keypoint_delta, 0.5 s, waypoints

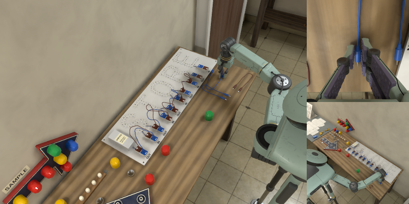R 335 1282 1216, 1 100 1, -83 0 56, 11. Base. Camera 2102, -7 78 62, 100 8 0

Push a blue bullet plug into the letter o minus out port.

R506433496482501509492498508
